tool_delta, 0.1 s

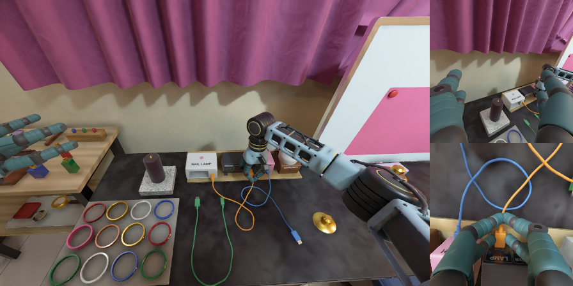R 144 511 400, 1 99 -10, -99 -1 -16, 0, tips 19 -1 130, 19 7 132, -19 12 130, -19 -15 129. L -326 197 261, 51 7 86, 85 -16 -49, 112, tips 19 66 131, 19 -66 131, -19 -66 131, -19 66 131. Base. Camera 557, 0 66 75, 100 0 0

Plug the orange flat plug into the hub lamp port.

R490499500500500500500t500532474i500452453m500457463r500543466 L500500501 B500500500
